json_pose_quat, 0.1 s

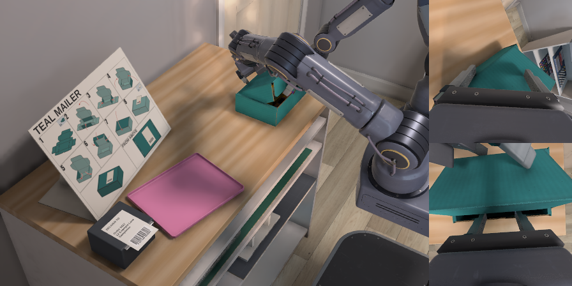R 481 -71 86, 42 0 -91, -1 -100 0, 64. L 600 -80 99, 4 -65 -76, -56 -65 52, 110. Base. Camera -83 1233 1040, 42 -63 -65, -83 -55 0
{"right": {"position": [0.481, -0.071, 0.086], "rotation": [0.001, 0.976, -0.002, 0.217], "gripper": 0.064}, "left": {"position": [0.600, -0.080, 0.099], "rotation": [0.325, 0.899, -0.267, 0.119], "gripper": 0.110}, "base": [0.000, 0.000, 0.000]}

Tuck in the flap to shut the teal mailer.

{"right": {"position": [0.494, -0.071, 0.063], "rotation": [0.000, 0.976, -0.002, 0.217]}, "left": {"position": [0.595, -0.080, 0.094], "rotation": [0.290, 0.899, -0.306, 0.119]}}
